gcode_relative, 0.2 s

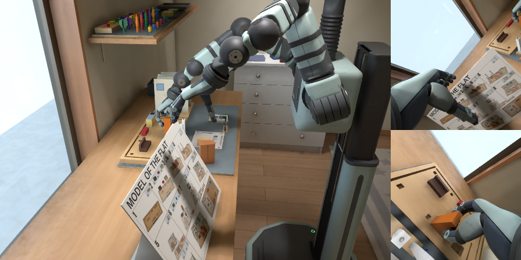R 619 -80 867, -17 -3 -98, 98 2 -17, 36, tips 13 15 105, 20 63 105, 5 64 105, -8 34 55. L 434 358 1105, 0 0 -100, -100 0 0, 81, tips 13 10 103, 18 -89 104, 3 -89 105, -11 -90 102. Base. Camera 312 1104 1458, 14 -88 -46, -99 -15 -1

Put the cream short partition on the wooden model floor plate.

T1 G91 G1 X-0.1 Y-0.2 Z19.5 A0.0 B0.0 C0.0 S36.3
